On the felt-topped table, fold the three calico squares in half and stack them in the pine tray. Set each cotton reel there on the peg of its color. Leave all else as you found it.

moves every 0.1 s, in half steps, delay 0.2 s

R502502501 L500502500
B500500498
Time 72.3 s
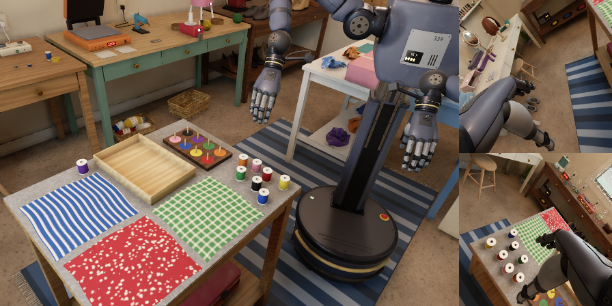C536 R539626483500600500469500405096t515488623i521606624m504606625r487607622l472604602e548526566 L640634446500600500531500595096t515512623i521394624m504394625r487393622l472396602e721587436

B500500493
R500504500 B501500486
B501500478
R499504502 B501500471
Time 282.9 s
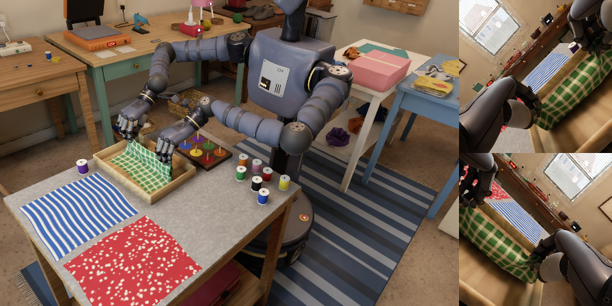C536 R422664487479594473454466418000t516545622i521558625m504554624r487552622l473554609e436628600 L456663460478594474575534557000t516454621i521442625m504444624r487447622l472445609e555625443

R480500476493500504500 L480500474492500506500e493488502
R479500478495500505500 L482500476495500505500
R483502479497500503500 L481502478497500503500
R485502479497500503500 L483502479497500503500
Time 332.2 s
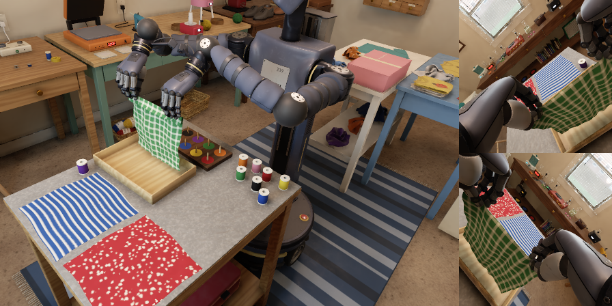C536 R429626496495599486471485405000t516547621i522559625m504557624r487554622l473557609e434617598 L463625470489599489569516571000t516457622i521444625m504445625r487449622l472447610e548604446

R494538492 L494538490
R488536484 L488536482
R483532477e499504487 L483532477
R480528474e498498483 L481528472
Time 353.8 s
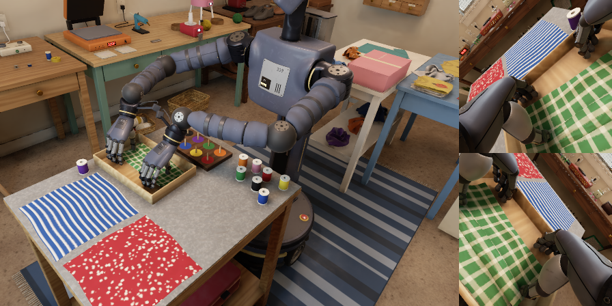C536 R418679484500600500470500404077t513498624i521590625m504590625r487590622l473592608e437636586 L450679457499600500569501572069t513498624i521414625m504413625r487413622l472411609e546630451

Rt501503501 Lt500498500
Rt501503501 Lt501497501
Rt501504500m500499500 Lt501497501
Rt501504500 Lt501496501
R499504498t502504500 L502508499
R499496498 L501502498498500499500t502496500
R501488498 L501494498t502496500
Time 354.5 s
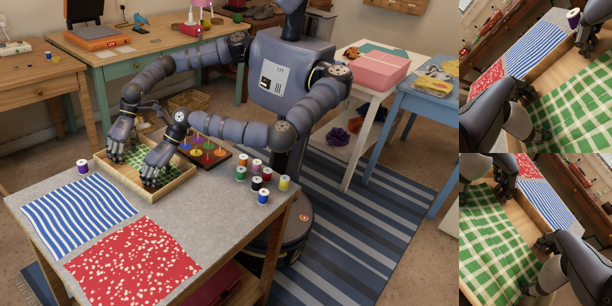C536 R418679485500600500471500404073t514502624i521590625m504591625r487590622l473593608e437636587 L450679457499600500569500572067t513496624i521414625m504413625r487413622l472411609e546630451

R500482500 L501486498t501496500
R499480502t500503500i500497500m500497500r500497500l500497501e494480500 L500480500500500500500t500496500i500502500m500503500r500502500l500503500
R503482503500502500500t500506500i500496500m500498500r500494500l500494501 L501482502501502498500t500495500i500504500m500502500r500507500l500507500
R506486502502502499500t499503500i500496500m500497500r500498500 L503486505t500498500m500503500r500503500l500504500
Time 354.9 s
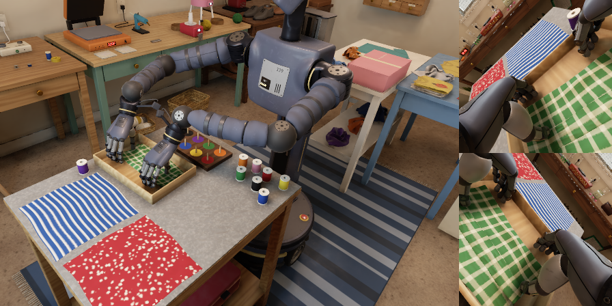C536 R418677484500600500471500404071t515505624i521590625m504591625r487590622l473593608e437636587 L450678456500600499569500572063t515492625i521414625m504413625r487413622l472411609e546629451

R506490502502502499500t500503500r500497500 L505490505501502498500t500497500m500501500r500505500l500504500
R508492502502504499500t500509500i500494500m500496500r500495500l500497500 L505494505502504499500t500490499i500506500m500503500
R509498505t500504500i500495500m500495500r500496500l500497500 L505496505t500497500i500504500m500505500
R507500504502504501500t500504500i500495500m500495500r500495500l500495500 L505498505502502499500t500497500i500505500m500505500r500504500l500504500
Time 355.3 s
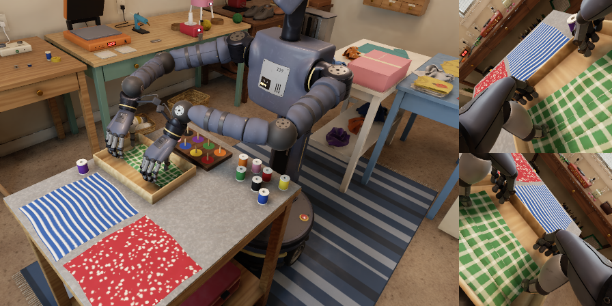C536 R419673485501600501469501405063t515509624i521586625m504587625r487586622l473587609e436633587 L451674457501600500570499571056t515488625i521418625m504416625r487418622l472417609e546627450

R507500504502504501500t500502500i500496500m500495500r500496500 L505500505502502499500m500505500
R508500502502504499500t500503500i500495500m500495500r500495500l500495500 L505500505501504498500t500498500i500501500m499500500r500505500l500505500e501488496
R505502503t500504500i500495500m500495500r500495500l500496500 L504502507501504498500t500490499i500504500m500502500e501486496
R505502503502502499500t500504500i500495500m500495500r500494500l500495500 L503502505t500496500i500504500m500505500r500505500l501505500
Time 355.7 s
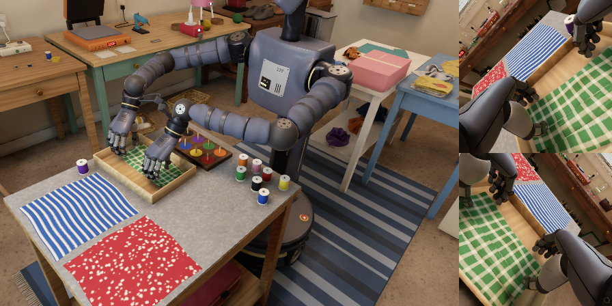C536 R421672485501600502467502406051t515515624i521580625m504582625r487580622l473581609e436633587 L452673458502600502572497570046t515483624i521423625m504421625r487423622l472421609e546627449

R507502504502504499500t500504500i500495500m500495500r500495500l499496500 L505504505502502499500t500497500i500505500
R508502502t500504500i500496500m500495500r500494500l499495500 L505504505t500498500i500504500m500505500r500505500l500505500
R508504502502504501500t500504500i500496500m500495500l500495500 L505504505502504499500t500497500i500504500m500505500
R507506504t500504500i500496500m500495500r500494500l500494500 L504504507t500497500i500504500m500505500r500505500l500505500
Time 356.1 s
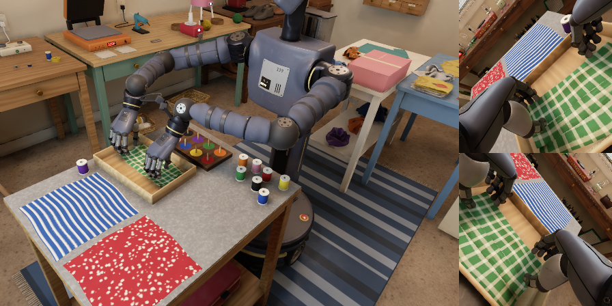C536 R422672486502600504464504407039t515520624i521572625m504574625r487573622l472575609e436632587 L453673460503600502573496568035t515477624i521428625m504427625r487429622l473427609e547626449

R507506504502502499500t500504500i500496500m500495500l500495500 L504506507501502498500t500497500i500504500m500505500
R505506503502504499500t500505500i500496500m500495500r500494500l500495500 L505508505501502498500t500497500i500504500m500505500r500505500l500505500
R506508502502504499500t500505500i500496500m500495500l500496500 L503508505502504499500t500496500i500504500m500505500
R505512503t499505500i500496500m500495500l500497500 L503510505t500496500i500504500m500504500
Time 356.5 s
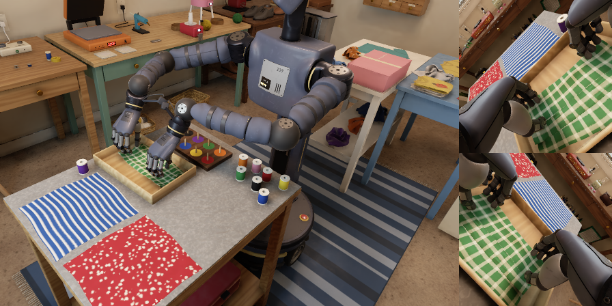C536 R423673487502600505462506407030t515524625i521568625m504569625r487567622l472569609e436633587 L454673461504600503575495566027t515474624i521433625m504432625r487434622l472432609e547626449

R505514503t499503500i500499500m500499500 L501512502501502498500t500498500i500501500m500501500
R502516501500502500500t500507498i500497499m500499499 L501516502t500494498i500503499m500502499
R500518500t500502500i500498500m500499500 L499518502t499498500i500501500m500501500
R500518500t501506499i500497500m500498500 L500518500t500496499i500502500m500502500
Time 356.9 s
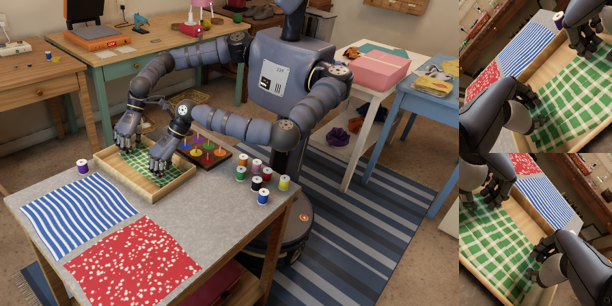C536 R425675488503600506461507408019t515530625i521564625m504564625r487563622l472565609e436634587 L454675462506600504576493565018t516470624i521437625m504437625r487437622l472435609e547627449

R500516500t501511497i500495499m500497500 L501516498t501491498i500505499m500503500
R500514500t500498500i500501500m500499500 L502514501t500502500i500499500m500499500
R500510500t499495501 L502512501t499504501m500499500
R500508500i500503501 L500510500t499506502i500497501
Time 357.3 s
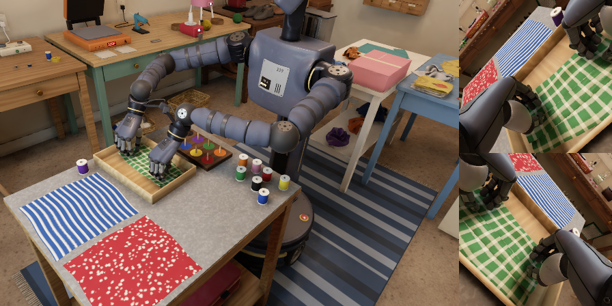C536 R424678488503600506460507409009t516537623i521560625m504562625r487563622l472565609e437635587 L454678462506600504576493565010t516465623i521440625m504439625r487437622l472435609e547629449

Rm500501500 Li500497501r500503500l500503500
Lt500496499i500499500m500500501r500506500l500506500
Lt501492498i500501500m500502500
Lt501494498m500501500
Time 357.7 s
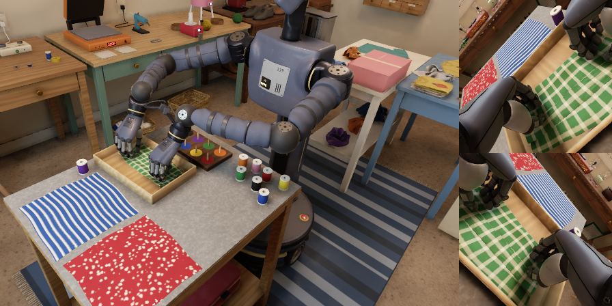C536 R425679488503600506460507409015t515532624i521562625m504562625r487563622l472565609e437635587 L454679462505600504576493565014t515469624i521441624m504439624r487438622l472436609e547629449

Lt500498500i500499501
Lt500501501r500501500
L500502500500500500500t500502501l500501500
Lt500501500i500499501r500502500
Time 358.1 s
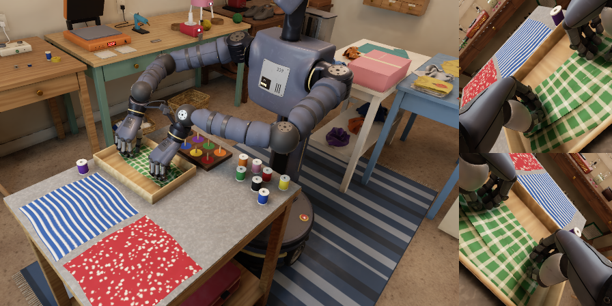C536 R425679488503600506460507409015t515532624i521562625m504562625r487563622l472565609e437635587 L454679462505600504576493565006t516462623i521442624m504441624r487443622l472441609e547629449

Lm500501501l500502500
hold
Lt500499500
Li501500500
Ri500501501 Lr500501500
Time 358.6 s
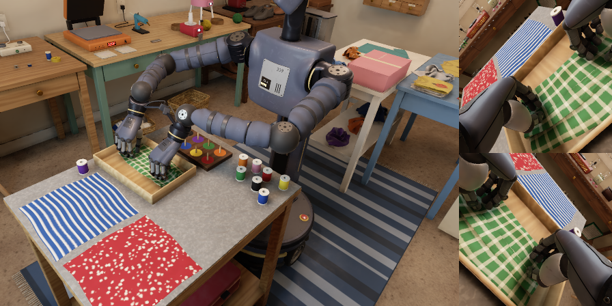C536 R425679488503600506460507409015t515532624i521562625m504562625r487563622l472565609e437635587 L454679462505600504576494565007t516464623i521442625m504441625r487445622l472443609e547629449

hold
Lt500499500i499500500
R500506500t500498500i500504500m500502500r500502500l500502500 Lt499500500r500499500
R500506500502498501500i500505500 L500508500502500501500t500503501i500497501m500498500r500495500l500496501
R498506499t500496500i500507500m500503500r500503500l500503500 L502508499t500508501i500493501m500494500r500491500l500491500
R498506499500500500500i501507501 L502508499t500509501i500492501m500493501r500491500l500490500
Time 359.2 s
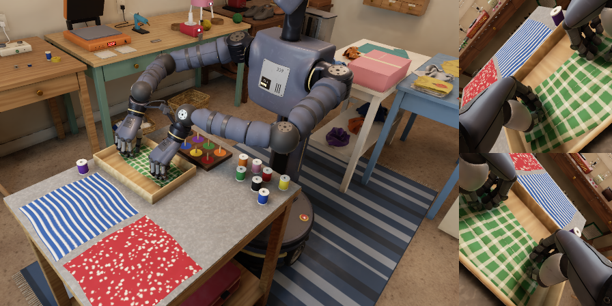C536 R425679488503600506460507409016t515531624i521562625m504563625r487564622l472566609e437635587 L454679462505600504576494565005t515462623i521442625m504442625r487445622l472443609e548629449

Rt500497501i501508501m500503501r500503500l500503500 L501508498500500500500t500508501i500490501m500492501r500491500l500492500
R496506499t500498500 L499508498499500502500t500505500i500490501m500492501l501494500
R497506497499500502500t500497500i500509500m500504500r500503500l500503500 Lt500504500i500490501m500491501r500495500l501495500
R497506497m500504500 L499510496i500491501
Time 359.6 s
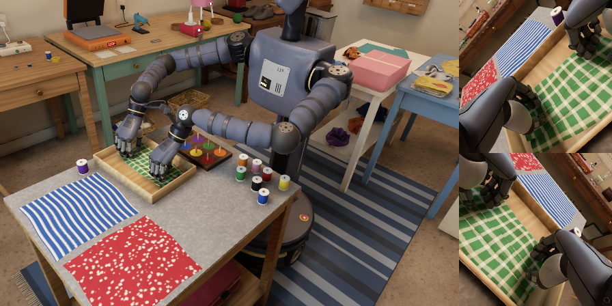C536 R424679488503600506461507408023t515528624i521566625m504566625r487566622l473568609e437635587 L455679462505600504576494565019t515471624i521438625m504436625r487435622l472433609e548629449

Rt501496500i500508500m500505500r500503499l500503500 Lt500504500i500490500m500492500r500497500l500497500
R496506499498500499500m500504500 L499510496498498499500t500503500
Rt500496500i500506501m500505500r500504500l500504500 Lt500504500i501491500m500493500r500497500l500497500
R496506499m500505500 Li501493501m500495501
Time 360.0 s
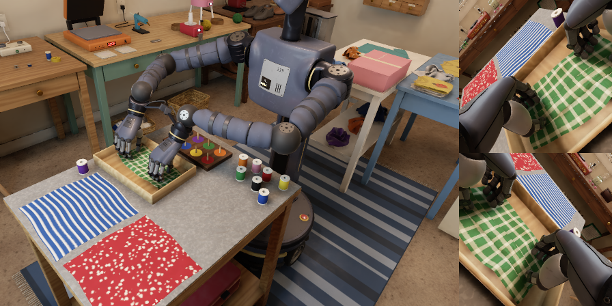C536 R424679488502600505460506408032t515525624i521573625m504570625r487570622l473571609e437635587 L454679462503600504576495565031t515475624i521430625m504429625r487430622l473428609e548630449

Rt500497500i500506500m500506500r500504500l500504500 Lt500503500i501493501m500495501r500496500l500496500
R496506499i500505500m500502500l500502500
R496508499500500500500t500497500i500506500m500501500r500503500l500503500 L499510496t500503500i500493501m499495501r500497500l500496500
R494506498i500504500 L499510496500500500500t500503500r500498500l500498500
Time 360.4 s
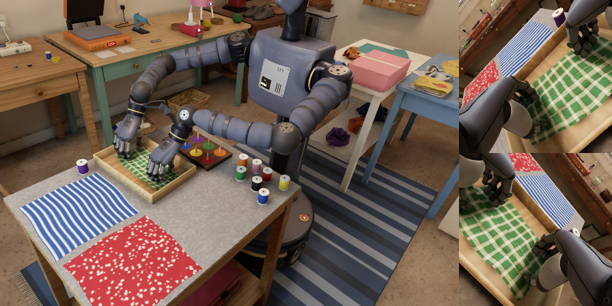C536 R424679488502600504461505408041t515521624i521577625m504576625r487574622l473576609e437635588 L454679462503600503576496565041t515479624i521424625m504423625r487427622l473425609e548630449

Ri500503501 Li500495500m500497501
Ri500501501m500500501 Li500498500m500499501
Lt500496500i500501500m500499500r500502500l500502500
Ri501500500 Lt501490499i500505500m500502500
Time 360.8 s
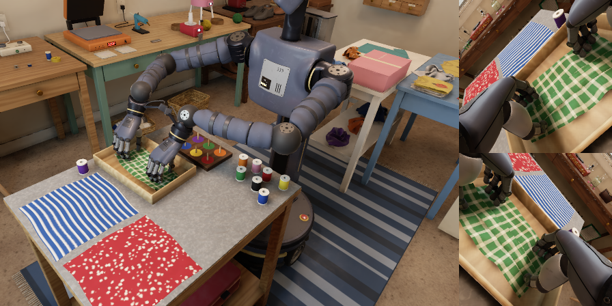C536 R423679488502600504461504408045t515518624i521579625m504577625r487577622l473578609e437635588 L454679461502600502576497565047t515482624i521420625m504420625r487424622l473422609e549630448

Lt501486497i500508499m500503499
Ri500499500 Lt501488497i500508499m500504499r500502500l500502500
Ri500499500m499500500 Lt499509501i500501500m500502500r500498500l500498500
Ri500499500 Lm500501501
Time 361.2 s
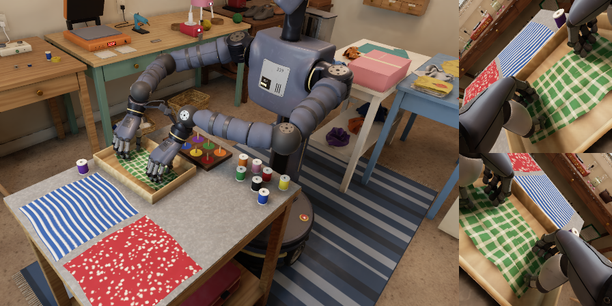C536 R423679487502600504461504408044t515518624i521578626m504576625r487577622l473579609e437635588 L454679461502600502576497565030t516469622i521425625m504423624r487426622l472424609e549630448

Ri500499500 Lm500500501
R498506499504500499500i500498500 L500508500503500495500i500498501
R499506498509500496500 L499508498509500488500m500500501
R499504498514502493500t500496500i500502500m500504500r500504500l500504500 L499506498512500487500t500502500i500496501m500498501r500498500l500498500
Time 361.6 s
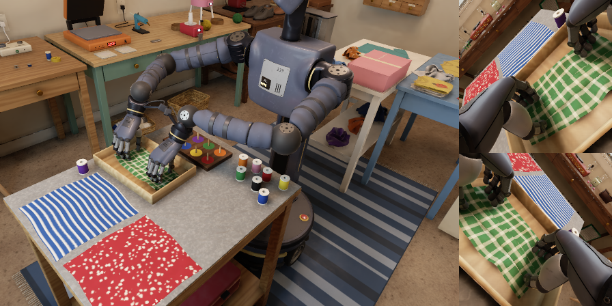C536 R423679487502600504461504408044t515518624i521578626m504576625r487577622l473579609e437635588 L454679461502600502576497565042t515482624i521425625m504424625r487424622l472422609e549630448

R500504500514500493500m500505500 L500508500509500488500i500495501
R503504505t500493500i500507500m500509500r500507500l500504500 L502508501506500491500t500503500i500493500m500496500r500497500l500497500
R504506509500500500500i501507500m500508500l500504500 L503510503501500498500i500493500m500496500
R503508511493500502500t500494500i501508500m500509500r500506500l500506500 L505514503497500503500t501504500i500491500m500495500r500496500l500497500
